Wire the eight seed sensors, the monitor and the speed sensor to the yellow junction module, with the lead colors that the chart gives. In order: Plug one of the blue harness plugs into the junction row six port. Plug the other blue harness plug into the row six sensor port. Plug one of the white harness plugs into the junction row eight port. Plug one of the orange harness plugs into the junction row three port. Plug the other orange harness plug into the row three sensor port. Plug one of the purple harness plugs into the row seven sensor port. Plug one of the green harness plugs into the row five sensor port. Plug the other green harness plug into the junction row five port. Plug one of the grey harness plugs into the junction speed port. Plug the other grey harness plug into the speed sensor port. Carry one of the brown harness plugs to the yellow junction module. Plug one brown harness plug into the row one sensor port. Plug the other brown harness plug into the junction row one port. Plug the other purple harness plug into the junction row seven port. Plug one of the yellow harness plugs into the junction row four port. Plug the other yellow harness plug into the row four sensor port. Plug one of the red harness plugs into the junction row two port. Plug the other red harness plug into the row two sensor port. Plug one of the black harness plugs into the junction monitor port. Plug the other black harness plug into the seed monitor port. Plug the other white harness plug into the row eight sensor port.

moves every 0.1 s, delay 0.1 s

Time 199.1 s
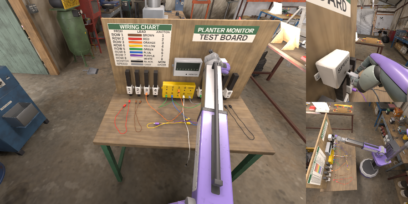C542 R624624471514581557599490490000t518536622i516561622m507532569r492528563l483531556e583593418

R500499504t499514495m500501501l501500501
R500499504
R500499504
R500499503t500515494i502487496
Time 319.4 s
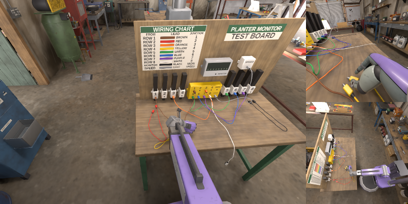C542 R573699412525573563592501462006t515530622i515565623m506536587r491531578l482532570e535656364

R501503500
R501505500
R501507500
R501508500
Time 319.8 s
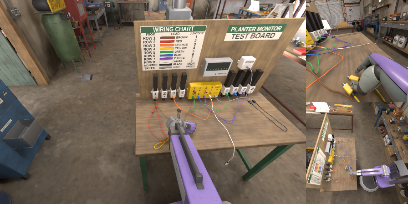C542 R573701412525573563592501462009t515528622i515567623m506536587r491531578l482532570e535658365

R501508501t500503500i500497500
R501505501t500506500i501494499
R500502500t500506500
Rt499505500
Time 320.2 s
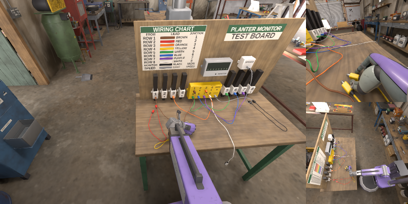C542 R573703412525573563593501462004t517531622i516563622m506536587r491531578l482532570e535660365

Rt498506499i500502500
hold
Rt498506499
Rt498500500i500502501
